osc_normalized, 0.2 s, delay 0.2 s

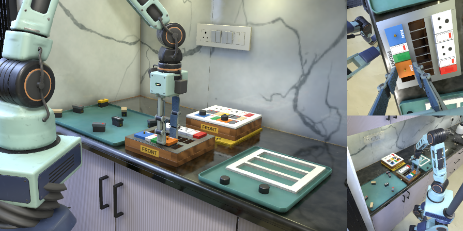R 266 -289 71, 0 0 -100, 89 -46 0, 43. Base. Camera -719 -489 421, 94 18 -28, 19 -98 3

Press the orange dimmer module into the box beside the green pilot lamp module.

[0.000, 0.000, -0.014, 0.000, 0.000, 0.000, 0.52, 0.000, 0.000, 0.000]
